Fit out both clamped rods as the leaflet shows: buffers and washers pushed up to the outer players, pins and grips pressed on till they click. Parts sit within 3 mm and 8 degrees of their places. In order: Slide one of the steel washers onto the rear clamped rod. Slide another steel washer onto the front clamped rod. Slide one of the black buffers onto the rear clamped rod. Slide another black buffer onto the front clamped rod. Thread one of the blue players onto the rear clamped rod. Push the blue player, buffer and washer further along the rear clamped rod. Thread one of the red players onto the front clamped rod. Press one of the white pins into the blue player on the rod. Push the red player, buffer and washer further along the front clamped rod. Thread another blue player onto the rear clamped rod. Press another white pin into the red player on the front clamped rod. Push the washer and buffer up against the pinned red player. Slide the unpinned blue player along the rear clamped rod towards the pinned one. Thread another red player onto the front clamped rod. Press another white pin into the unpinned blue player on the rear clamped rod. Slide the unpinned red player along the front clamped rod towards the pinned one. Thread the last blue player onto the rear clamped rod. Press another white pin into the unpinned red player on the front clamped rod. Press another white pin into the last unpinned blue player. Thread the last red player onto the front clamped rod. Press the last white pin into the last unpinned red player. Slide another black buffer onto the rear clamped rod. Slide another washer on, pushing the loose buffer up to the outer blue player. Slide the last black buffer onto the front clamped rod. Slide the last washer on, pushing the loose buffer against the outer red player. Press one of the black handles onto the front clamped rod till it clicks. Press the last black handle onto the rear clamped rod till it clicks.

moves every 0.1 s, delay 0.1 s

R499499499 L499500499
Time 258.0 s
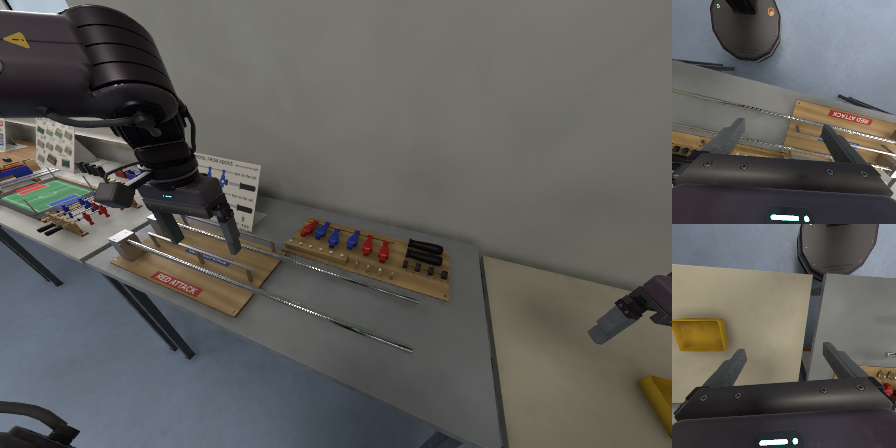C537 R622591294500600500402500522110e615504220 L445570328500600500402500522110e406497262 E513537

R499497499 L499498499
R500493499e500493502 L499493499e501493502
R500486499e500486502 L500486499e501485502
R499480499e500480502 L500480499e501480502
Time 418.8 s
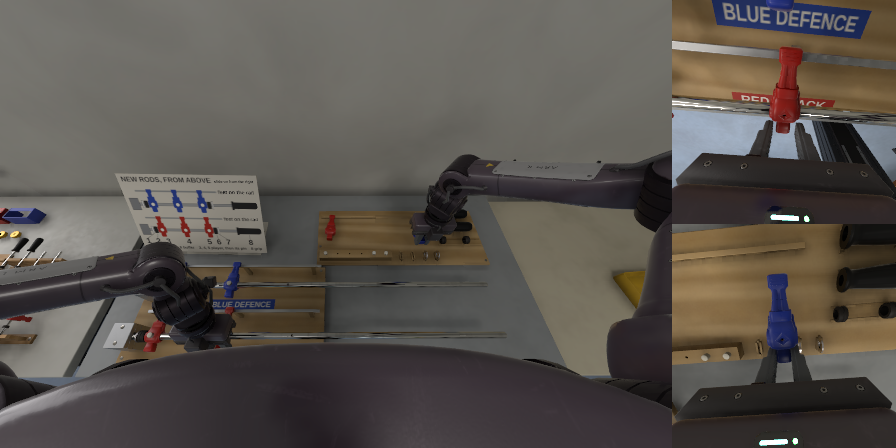C556 R577661340500600500600500502019e613548291 L434655265500596473600500501031e375554256 E500556

R548498477e530507465 L512472513500500500493
R549500476e527508463 L522483524e512494538
R549500477e523504464 L530494534e522497554
R548499478500501500500 L534499539e528498556
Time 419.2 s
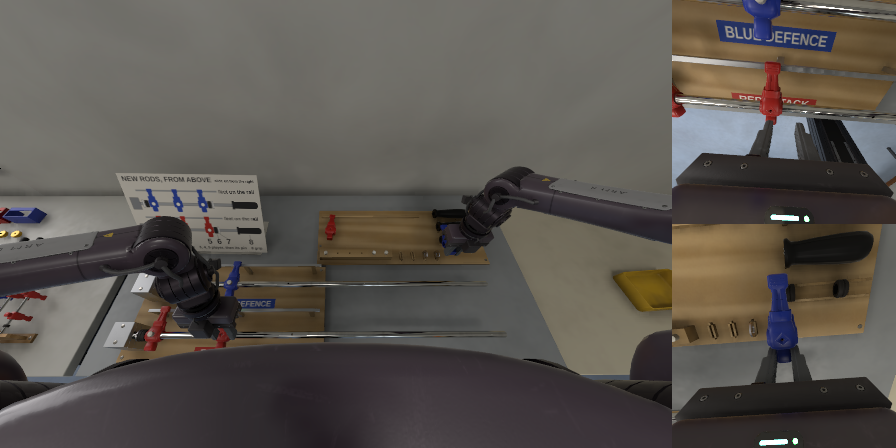C555 R598661331500600500600500502019e626551275 L442647276500596473600500501024e380552270 E500556

R547498478 L535500539e532493552
R546498475 L533501538501500500500e534494545
R542499469 L533500538e537492540
R526498461 L534500538e538490537
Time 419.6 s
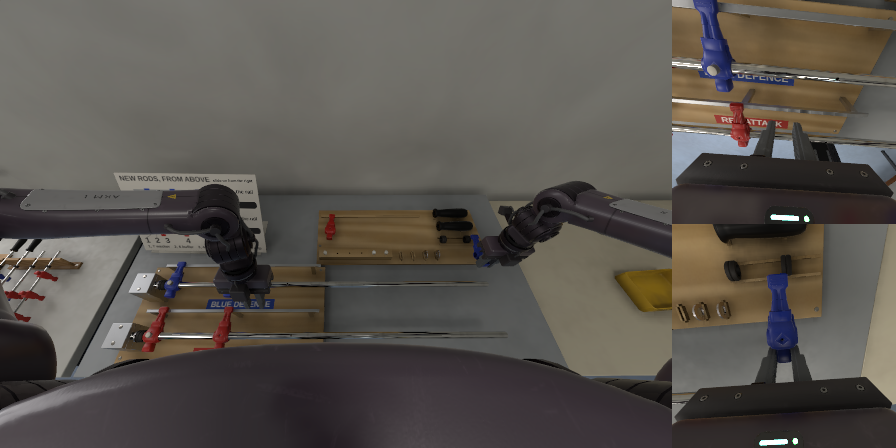C556 R618660319500600500600500501019e632550258 L457647293499596473600501501024e395549290 E500556

R510499456e508502460 L533501538501500499500e538493531
R500499460e504497468 L532500538
R493498469 L532500539502500499500
R489500480 L532504539
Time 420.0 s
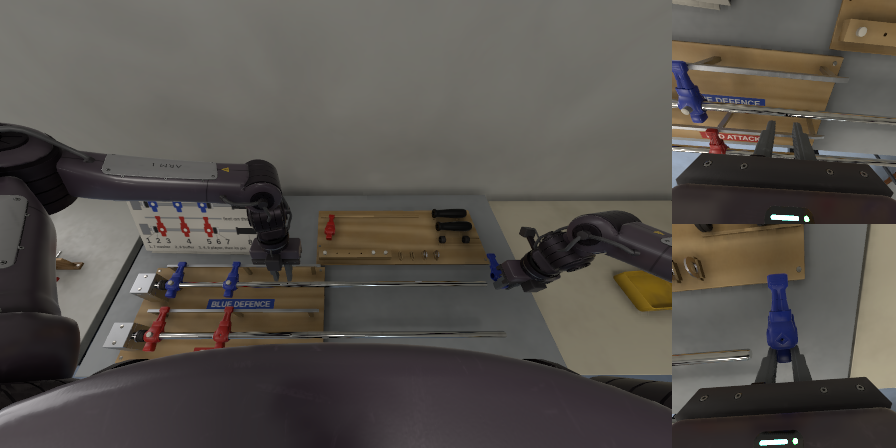C556 R620661303500600501600500501019e635551242 L472648311500597474600500501024e411548303 E500556

R489499491 L533506539
R493499497 L533510538501500500500
L531515536
L528520533
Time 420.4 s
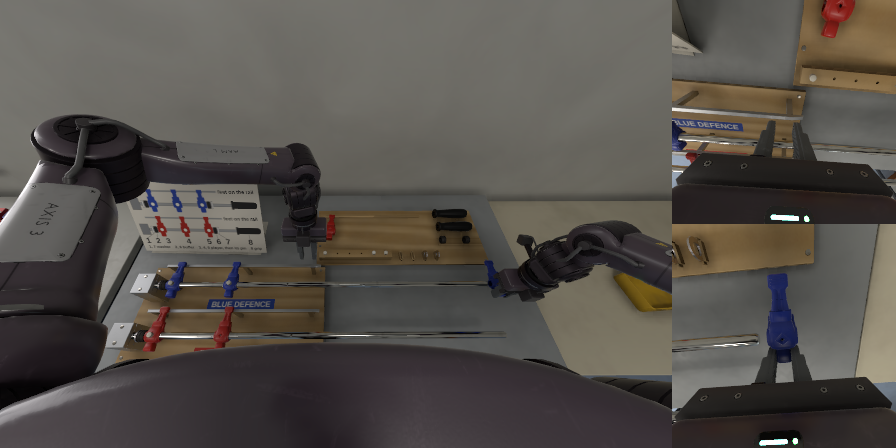C556 R617660301500600500600500501019e635551240 L487653328500597474600500501024e431551310 E500556

L525523529502500500500
L515523518
L505520508
L499512502
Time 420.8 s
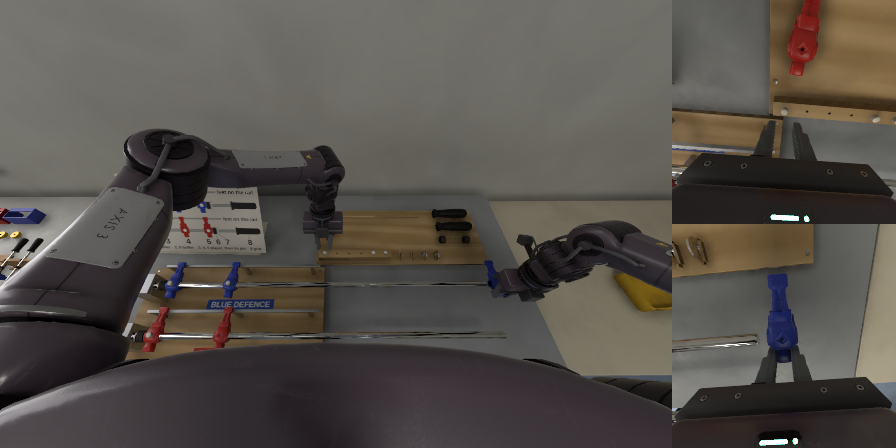C556 R617660301500600500600500501019e634551240 L494662337500597475600500500024e445558311 E500556

hold
hold
R499499499
hold
hold
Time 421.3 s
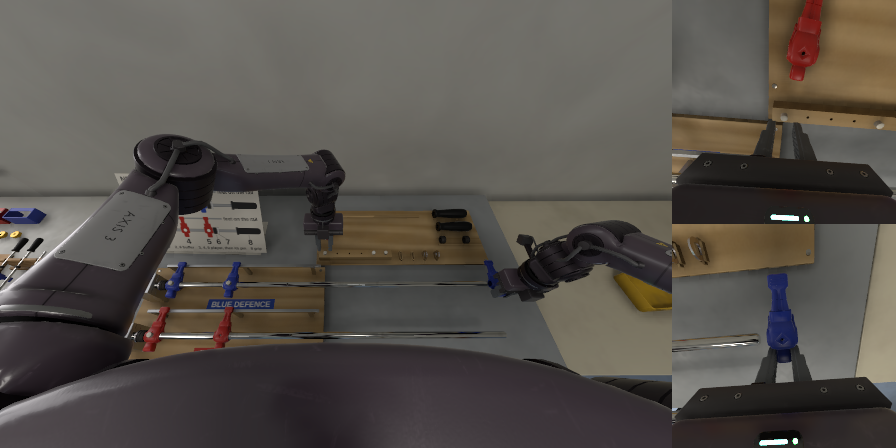C556 R617660301500600500600500501019e635551240 L494663337500597476600500501024e446559311 E500556

hold
L497500499
hold
hold
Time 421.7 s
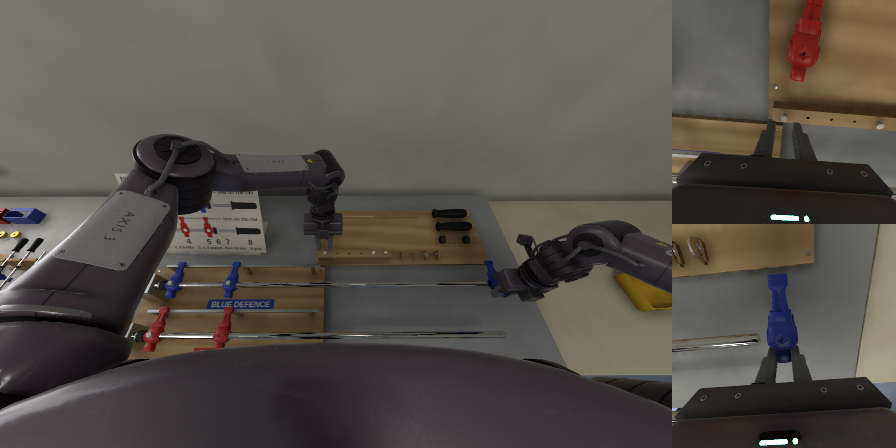C556 R617660301500600500600500501019e635551240 L494664337500597476600500501024e445559311 E500556

L499499498
hold
L499504498
L500512498
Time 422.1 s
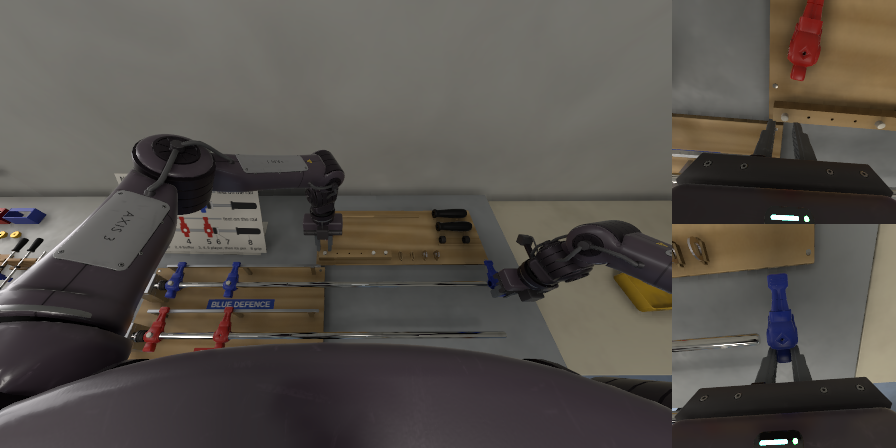C556 R617660301500600500600500501019e635551240 L494664337500597476600500501024e445559311 E500556

L500516498
L500514498
L499508499
hold
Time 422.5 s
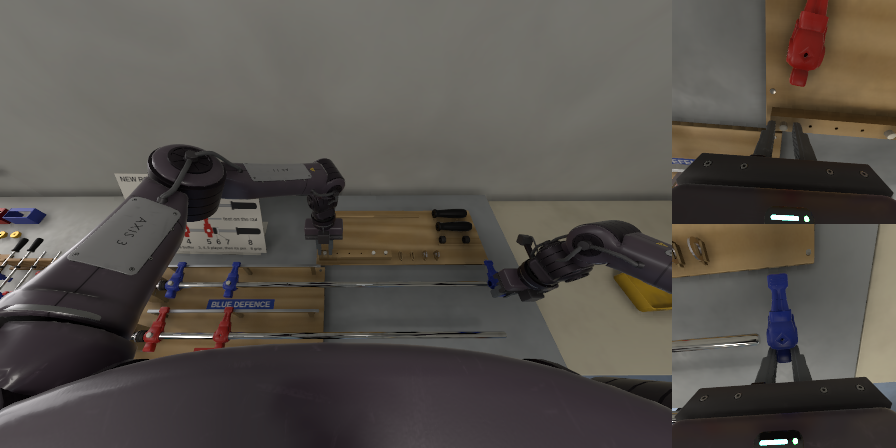C556 R617660301500600500600500501019e635551240 L494670337500597476600500501024e448563311 E500556

L499500498
L499499498500499500476
hold
hold
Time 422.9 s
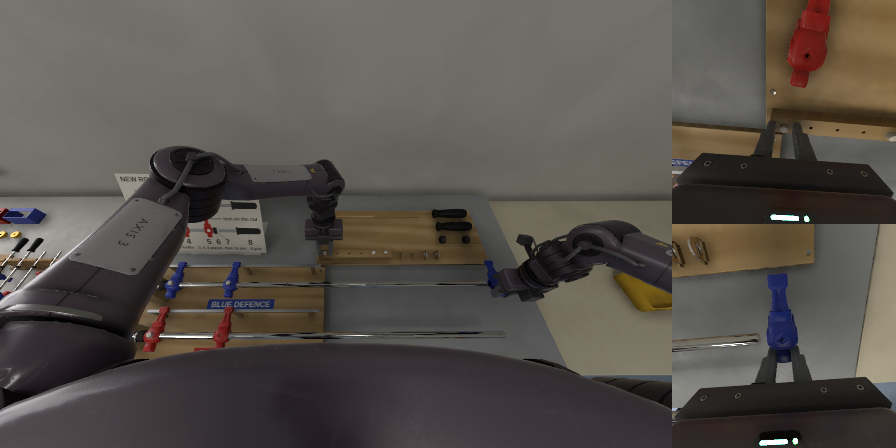C556 R617660301500600500600500501019e635551240 L494670337500597476600500501024e448563311 E500556

hold
hold
hold
hold
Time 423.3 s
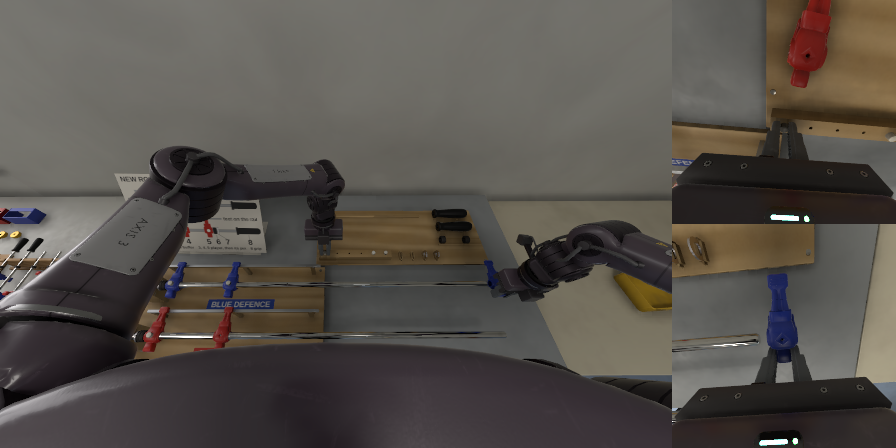C556 R617660301500600500600500501019e635551240 L494670337500597476600500501010e448563311 E500556

hold
R495499499500499500500
R491498498
R490498498
R492499499
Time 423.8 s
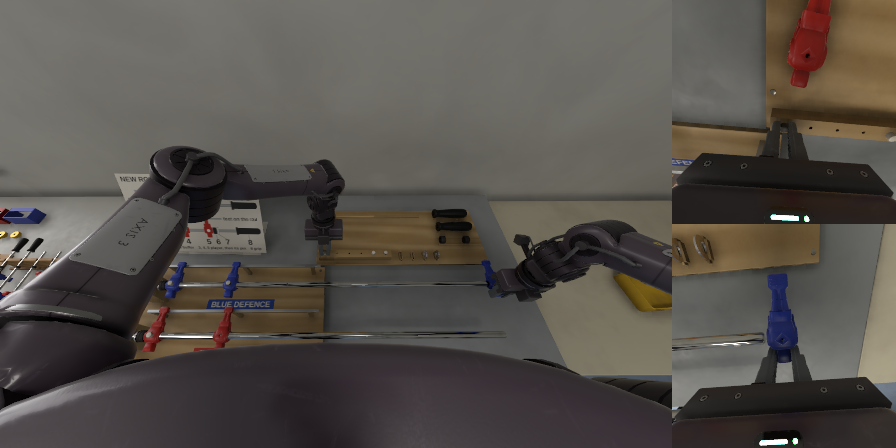C556 R614660300500600500600500502019e635551240 L494670337500597476600500501010e448563311 E500556

R494499499 L499495499
R493499499 L499490499
R485499499 L499486499
R477499499 L499483499
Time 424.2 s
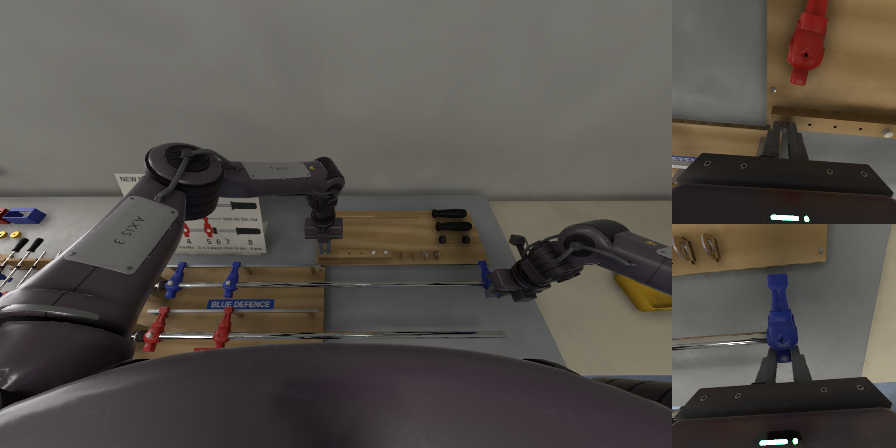C556 R610660301500600500600500502019e634551242 L494667337500597476600501501010e446561311 E500556

R472499499 L499473499
R468499499 L498462498
R459499499 L496456496e489471501
R450499499 L493457493e488465501
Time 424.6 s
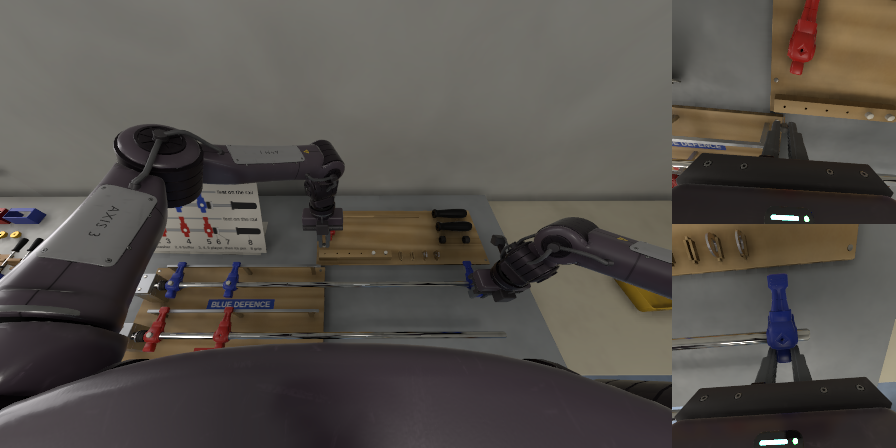C556 R596660300500600500600500502019e634551250 L494652337500597476600500501010e441551312 E500556

R446499499501500500500 L489470489e485473499
R445499500 L485485485
R444499500 L481493480
R444499499 L478495477
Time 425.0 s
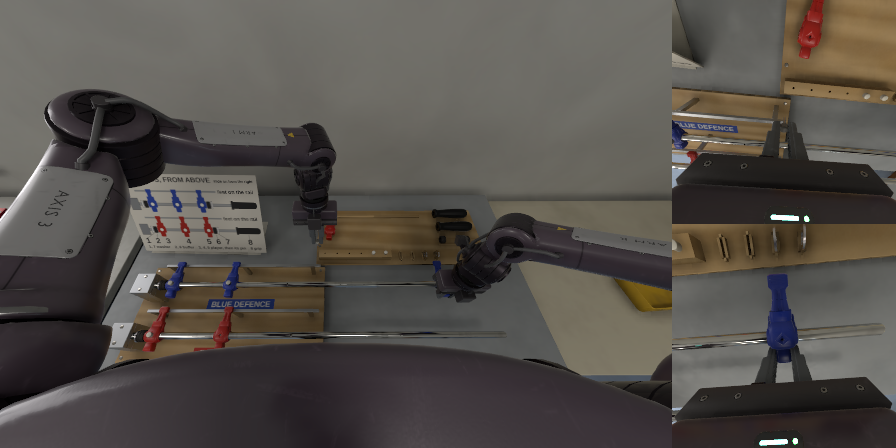C556 R572660300500600501600500502019e628553269 L488643331500597476600500501010e432543310 E500556

R444499499 L471498470
R444499499 L465500463
R444499499501500500500 L462501460
R444499499 L462502460
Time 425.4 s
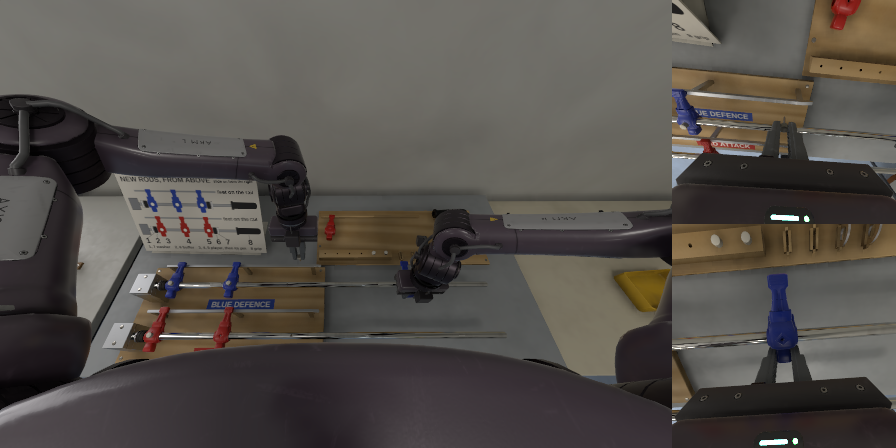C556 R545660300500600502600500502019e613557290 L472643314500597476600500501010e414543304 E500556

R445499499501500500500 L463502461
R445499500 L463502461e463498475
R446500500501500500500 L463502460e465498472
R445499499502500501500 L463502461e465501468
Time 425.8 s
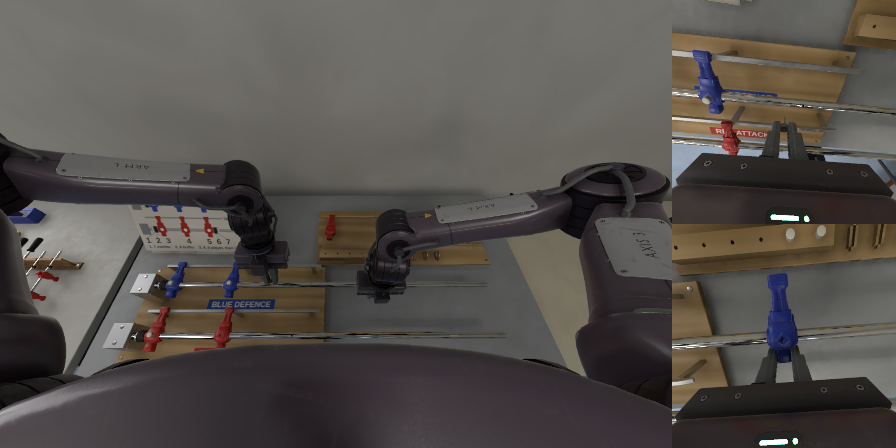C556 R524660300500600502600500502019e591563304 L458644299500597476600500501010e397542292 E500556

R445499499502500501500e444505518 L463502461
R446500499e442495516 L464502461
R449499499501500500500e444496510 L464502461e467510451
R452499499e451502504 L466502463e470511448
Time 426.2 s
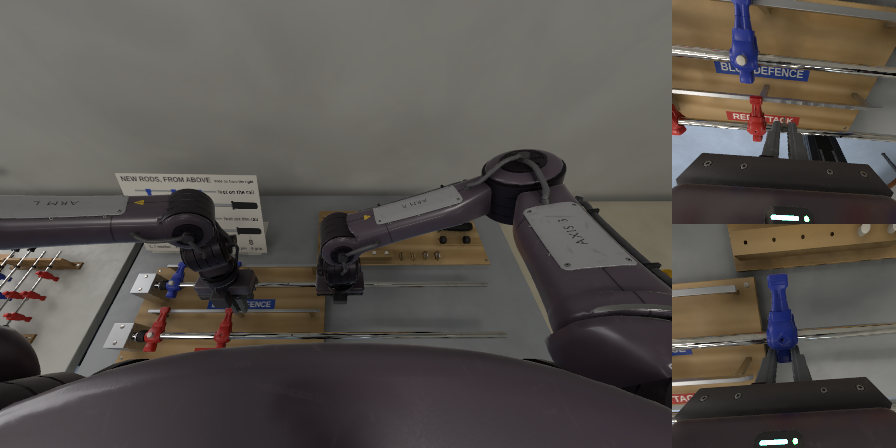C556 R501660299500600504600500502019e567563311 L442645282500597476600500501010e382545272 E500556

R460499499e460499501 L474501470
R470499499499500501500e467491500 L484500480
R477499500498500501500e475493499 L493500490
R481498499498500501500
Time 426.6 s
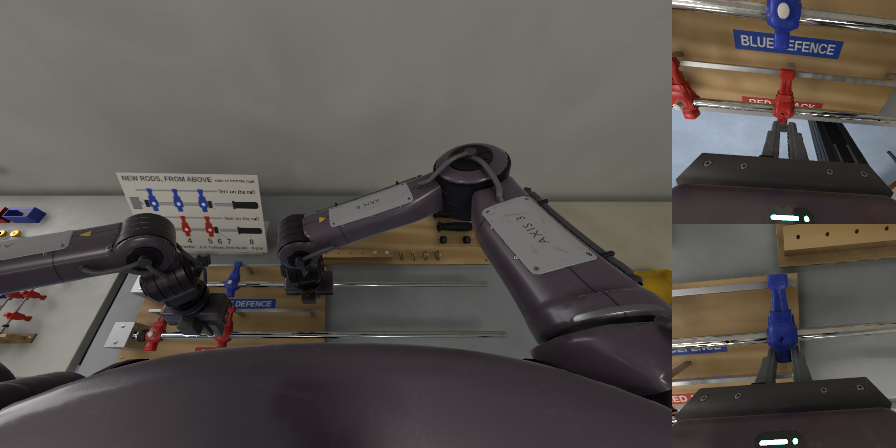C555 R486660300500600502600500502019e552561312 L434646273500597476600500501010e377548258 E500556

R489499499 L501499499
R496499499
R500499499500500500500
hold
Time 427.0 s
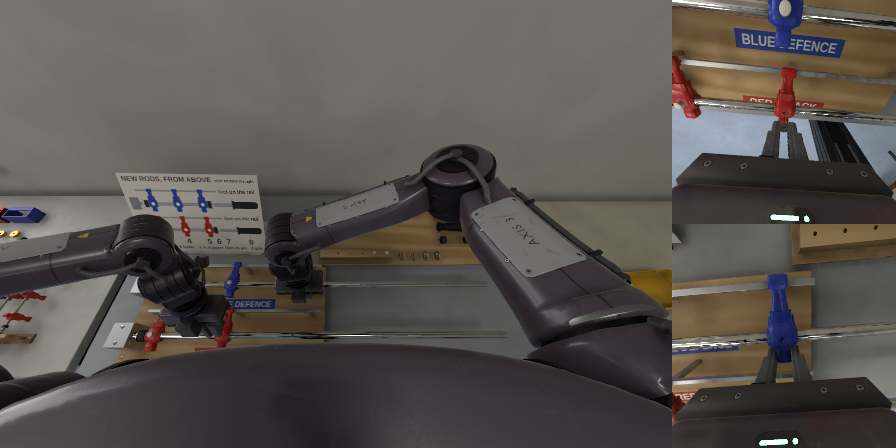C556 R482660299500600501600500502019e549562311 L434646273500597476600500501010e377548258 E500556

hold
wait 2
R502499499
R503500500 L502499500
hold
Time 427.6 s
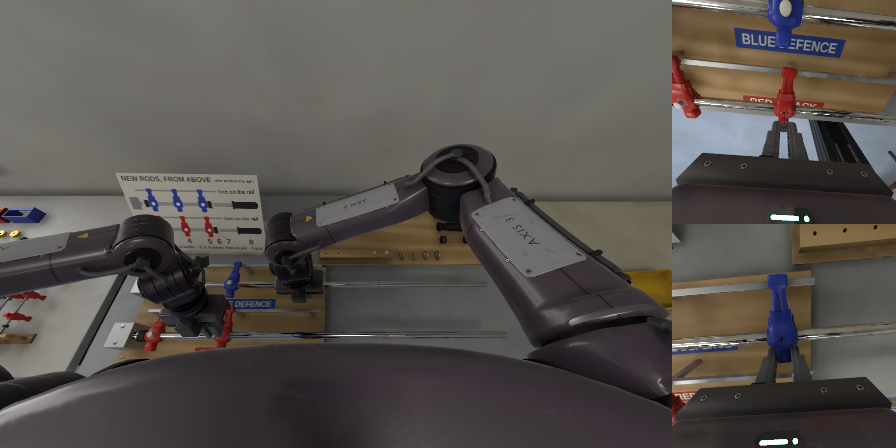C556 R483660300500600501600500502019e549562311 L434646273500597476600500501010e377547258 E500556

hold
L501500499
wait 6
L501502499
L500506499
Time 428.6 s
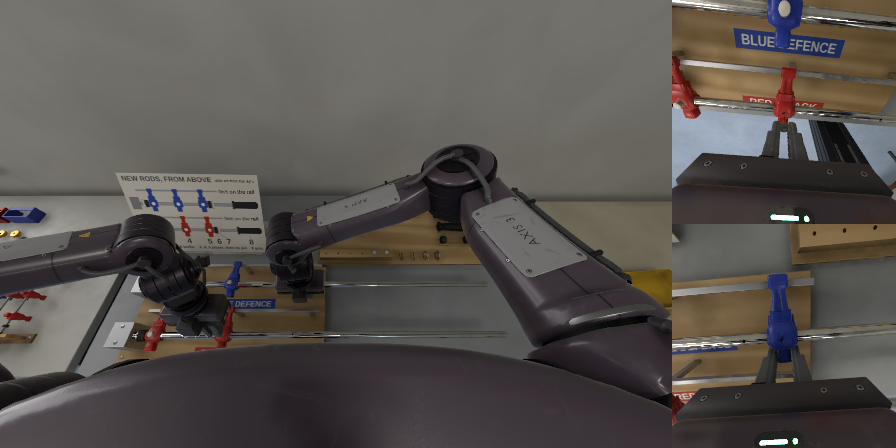C556 R483660300500600501600500502019e549562311 L434646273500597476600500501010e377548259 E500556

L500506499
L501504500
L501502500
L501502499
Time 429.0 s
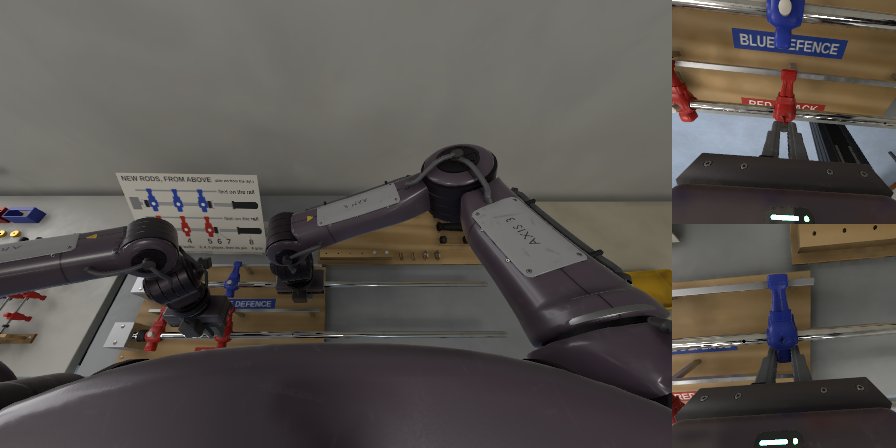C556 R483660300500600501600500502019e550562311 L434649273500597476600500501010e377548260 E500556

L502502499
hold
L502502499
L501503499
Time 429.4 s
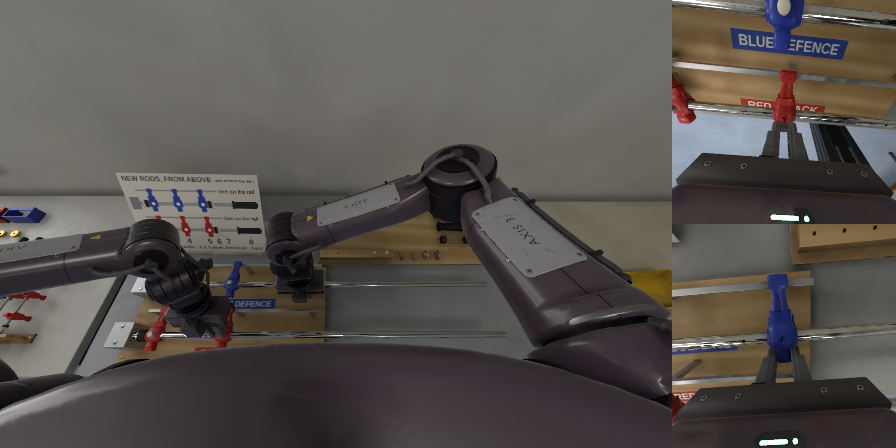C556 R483660300500600501600500502019e550562311 L435650273500597476600500501010e377548261 E500556

L501505499e499504499
L501507499e501506500
L501508499
L501509499
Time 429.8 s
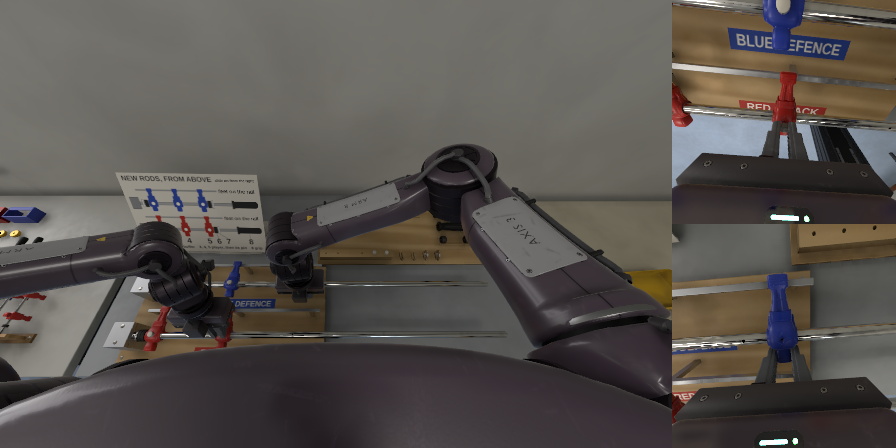C556 R483660300500600501600500502019e549562311 L434652273500597476600500501010e377550261 E500556

L501510499
L501511499
L501508499
L501507499
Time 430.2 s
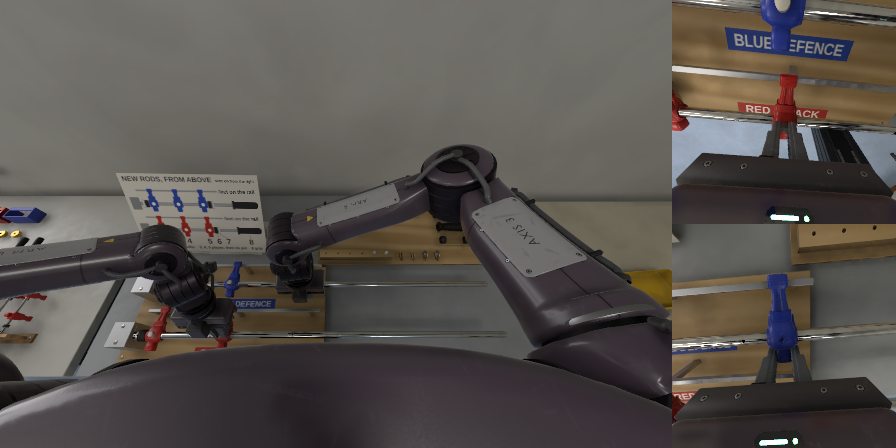C555 R483660300500600501600500502019e549562311 L434654274500597475600501501010e378551263 E500556

hold
hold
L501502499
L501499499
L501498499
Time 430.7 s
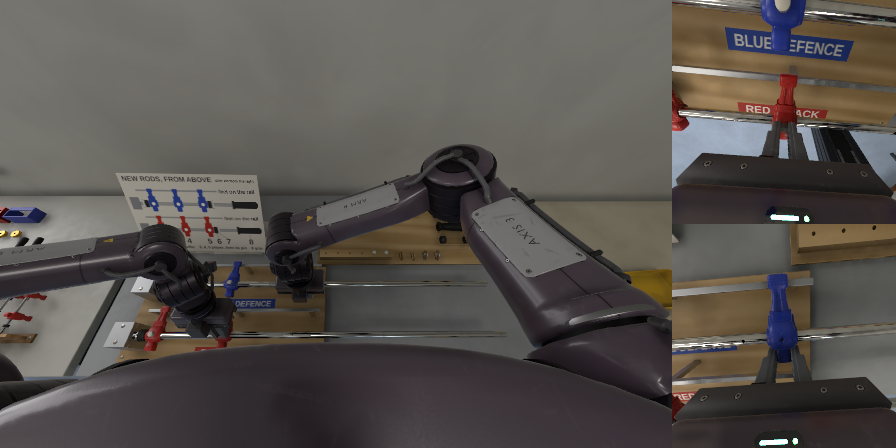C556 R483660300500600501600500502019e549562311 L434654273500597476600500501010e378551262 E500556

hold
hold
L501498499500500500514
hold
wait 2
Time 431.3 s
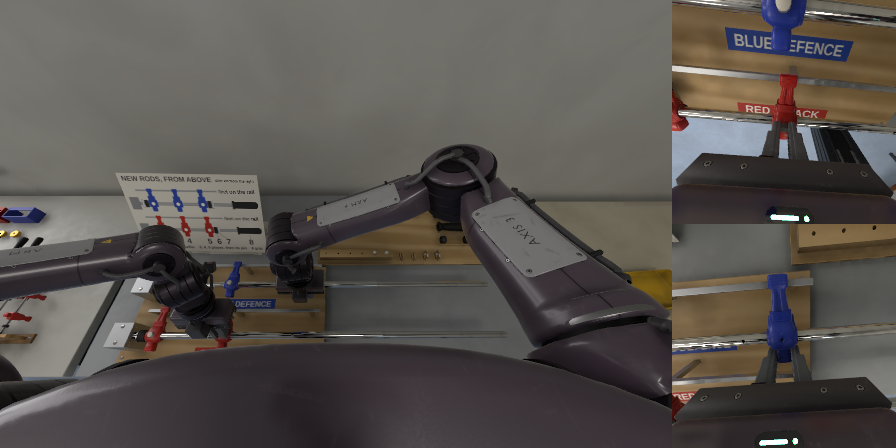C556 R483660300500600501600500502019e549562311 L434654273500597476600500501020e378551261 E500556

hold
hold
L500494500
L498485502
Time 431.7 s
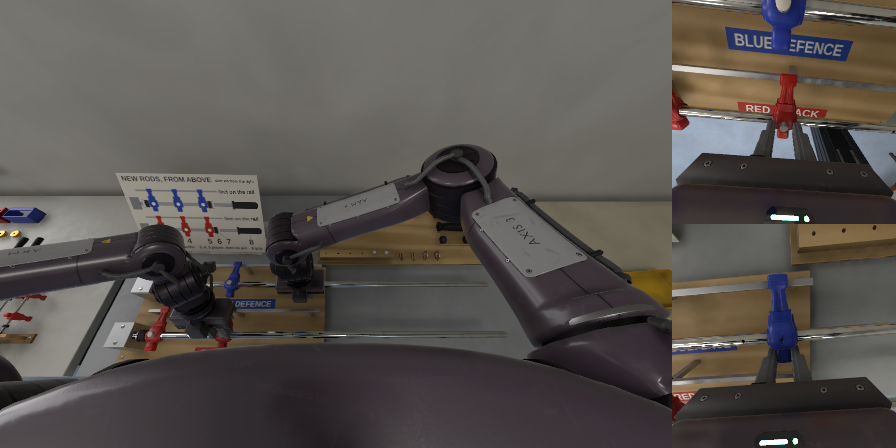C556 R483660300500600501600500502019e549562311 L434653273500597476600500501024e377550261 E500556

L490480509502500500500
L477482519506501500500
L473487522508501500536
L477492518506500500500
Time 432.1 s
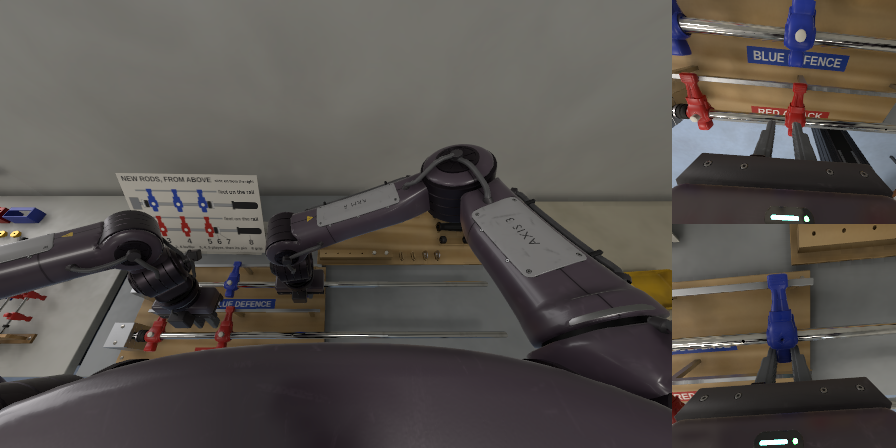C556 R483660300500600501600500502019e549562311 L426645280500599483600500500024e374550249 E500556

L486495511503500500500
L495498504
L500499501501500501500
hold
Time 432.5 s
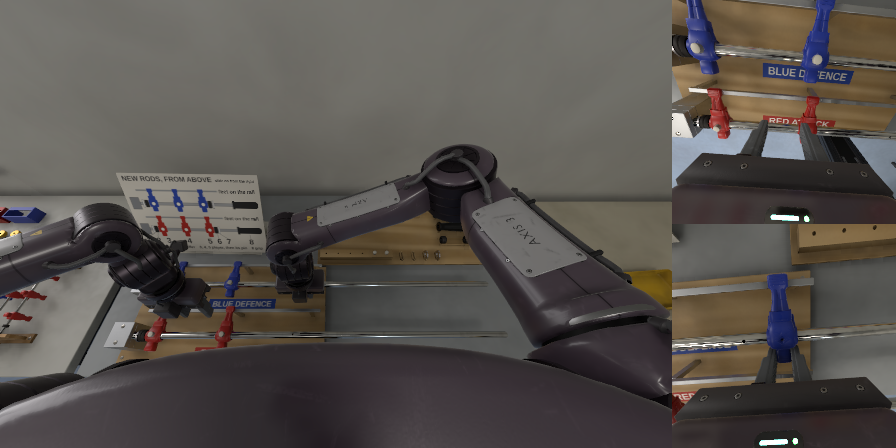C556 R483660300500600501600500502019e550562311 L422644284500599486600500501059e374550245 E500556

hold
hold
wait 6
R494499499
R487499499
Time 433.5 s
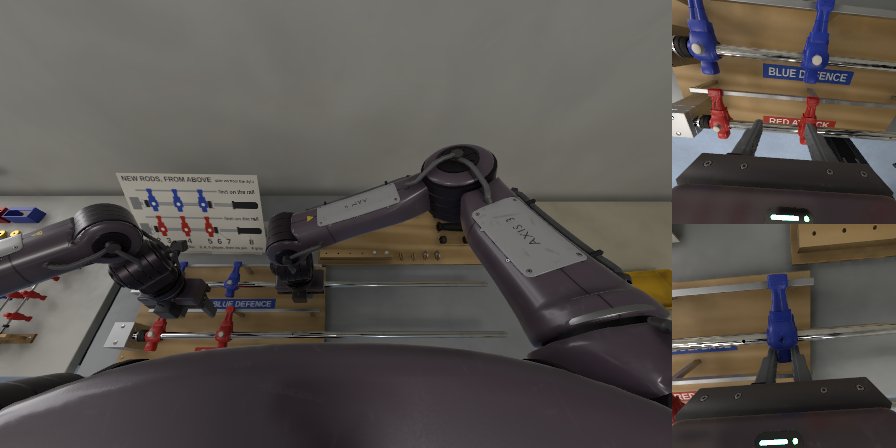C556 R481660300500600501600500502019e548562311 L422644283500599486600500501060e374550245 E500556

R482499499
R481499499
R483499499
R488499499
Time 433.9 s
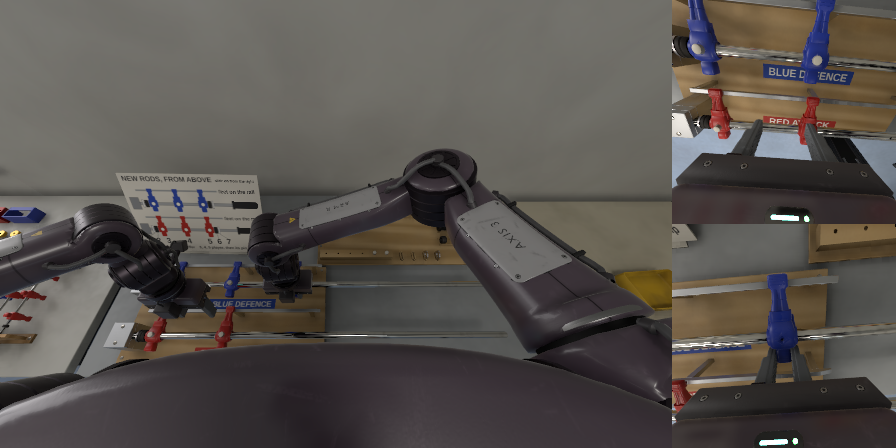C556 R474660300500600501600500502019e541563309 L422644283500599486600500501060e374550245 E500556

R493499500
R496499500
R498499500
hold
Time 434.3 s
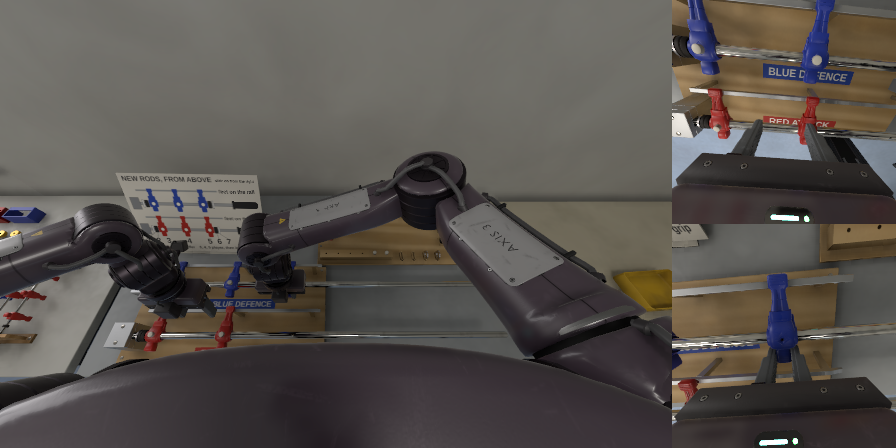C556 R471660300500600501600500502019e539563308 L422644283500599486600500501060e374550245 E500556

hold
R501500500500500500512
hold
hold
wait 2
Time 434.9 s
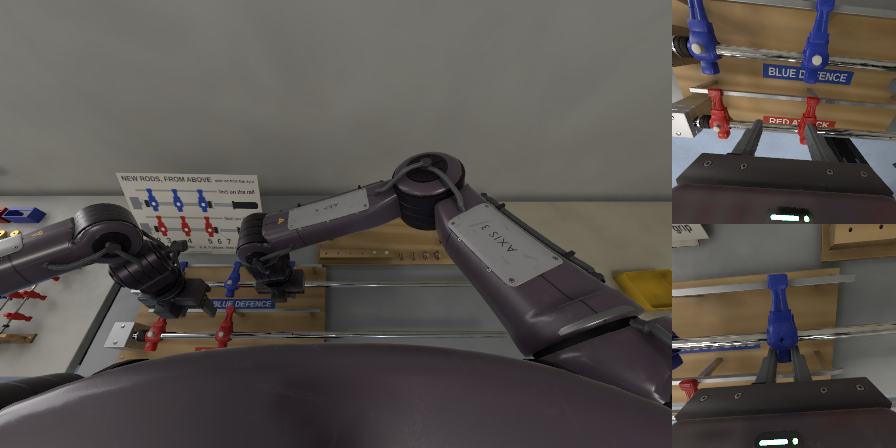C556 R471660300500600501600500502031e539563308 L422644283500599486600500501060e374550245 E500556

hold
R501497498
R501488498
R502479499
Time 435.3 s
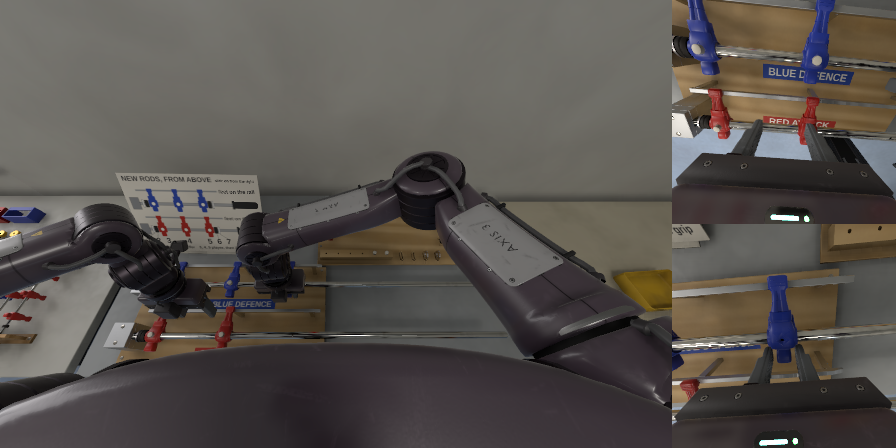C556 R471658300500600501600500502031e539562308 L422644283500599486600500501060e374550245 E500556

R508473503e507481505
R517472507500500500493e513471507
R530481513e525476508
R542493519
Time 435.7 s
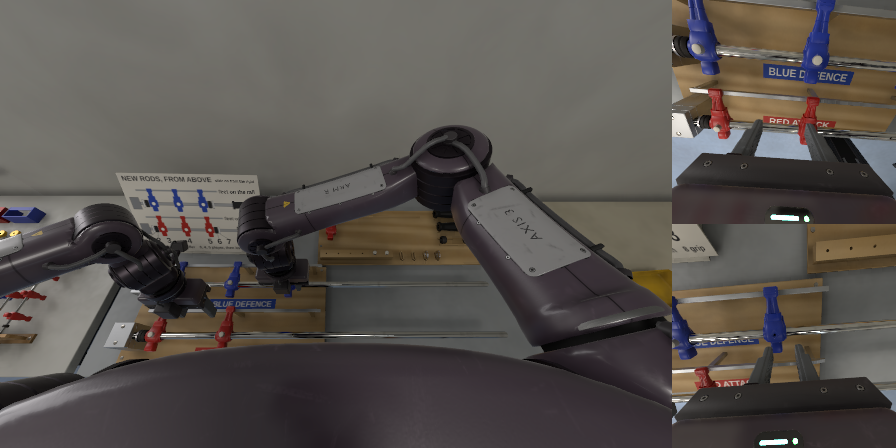C556 R479648303500600501600500502031e547552311 L422645283500599486600500501060e374550245 E500556

R548499522
R549501523
R548500523
R547500522
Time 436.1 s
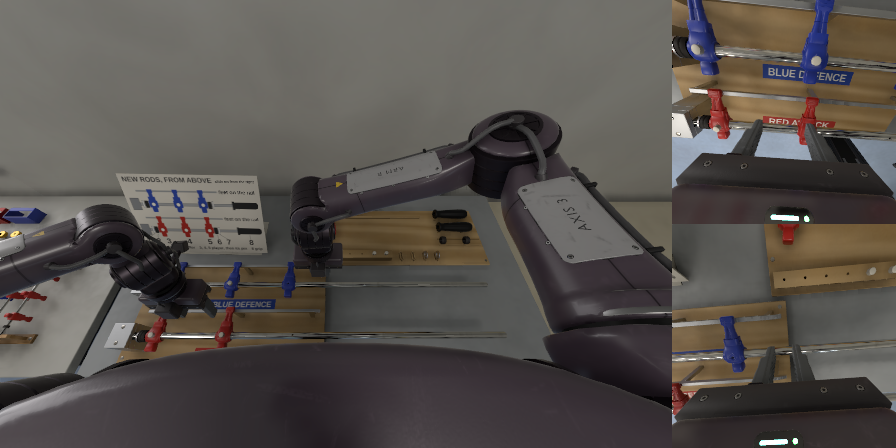C556 R499648314500600501600500502024e566550312 L422645283500599486600500501060e374550245 E500556

R547502522
R547503523
R547506523
R547509522e529497490
